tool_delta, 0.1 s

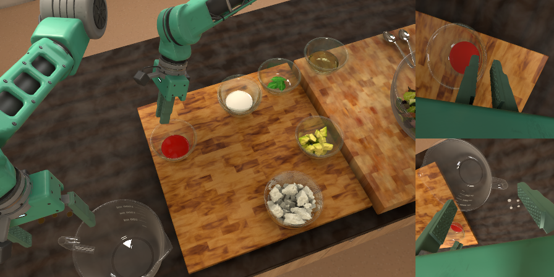R -279 632 188, 12 99 -7, -96 10 -27, 104. L -140 789 505, -25 86 -44, -43 31 85, 20. Camera 862, -3 87 50, 100 3 0

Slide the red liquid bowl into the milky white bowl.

R500500500 L494500513499500500500
